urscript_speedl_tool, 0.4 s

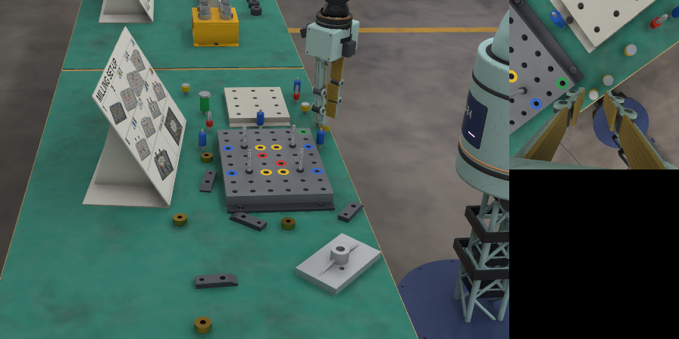R 214 844 1758, 0 100 0, 63 0 78, 42. Camera 904, 2 50 86, 100 -3 0

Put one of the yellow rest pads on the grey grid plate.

speedl(in_tool([-0.003, -0.002, 0.064, 0.00, 0.00, 0.00]), a=5)
rq_move(195)
